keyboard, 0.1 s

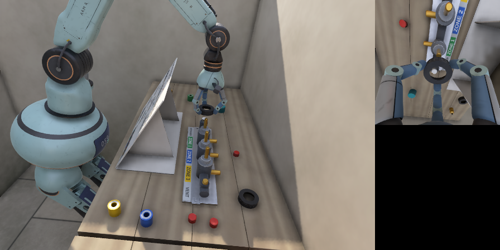R 101 373 718, 0 100 1, -93 0 38, 51, tips 0 -33 146, 30 17 146, -29 16 146. Base. Camera 521, 4 53 85, 100 -8 0

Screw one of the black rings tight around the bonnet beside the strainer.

> d1 f8 s7 q1 x15
